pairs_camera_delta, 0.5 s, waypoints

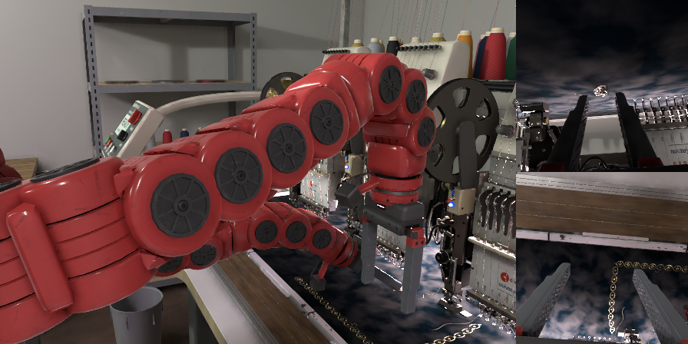R 187 169 653, 0 97 23, -38 -22 90, 80. L 276 228 951, 75 50 44, -38 -21 90, 33. Camera 472, 0 -97 -23

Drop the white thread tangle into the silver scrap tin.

R: position x=+0 y=+0 z=+0 rotation rx=+0.0 ry=+0.0 rz=-0.1 | L: position x=+17 y=+12 z=+9
